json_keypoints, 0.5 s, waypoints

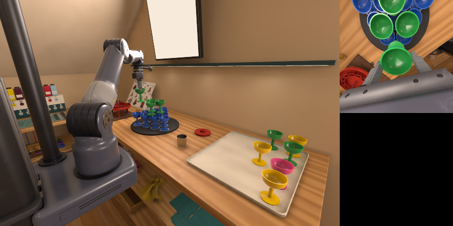R 511 422 281, 0 -1 -100, -43 -90 1, 70. Base. Camera -67 -523 445, 64 70 -30, 73 -68 -2
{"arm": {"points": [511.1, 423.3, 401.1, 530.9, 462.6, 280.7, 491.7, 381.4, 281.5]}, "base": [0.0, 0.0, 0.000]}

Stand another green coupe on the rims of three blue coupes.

{"arm": {"points": [510.9, 425.2, 332.9, 529.7, 462.5, 212.7, 493.0, 386.3, 213.1]}, "base": [0.2, -0.2, 0.000]}
